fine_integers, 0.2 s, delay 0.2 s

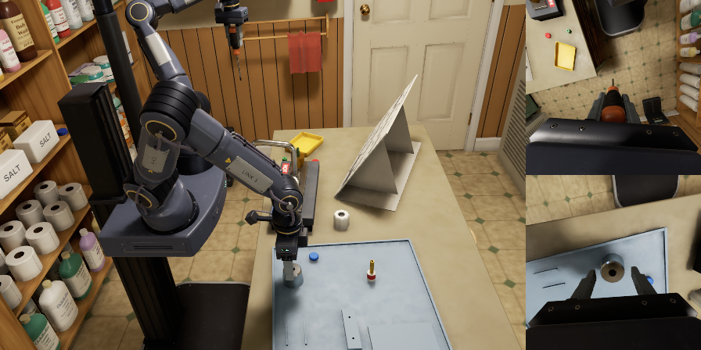R 407 -298 64, 0 0 -100, 7 100 0, 63. L 189 489 381, 0 -1 -100, -94 34 0, 29. Base. Camera 488 -1055 867, -14 81 -57, 99 10 -10
40709,-29753,6424,1111,31393,-6,6345,18903,48939,38130,18081,-25673,112,2891,0,0,0

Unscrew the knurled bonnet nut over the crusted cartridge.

40814,-24497,13258,1091,31411,-5,6345,18875,48954,38150,18080,-25671,126,6,-11,4,0
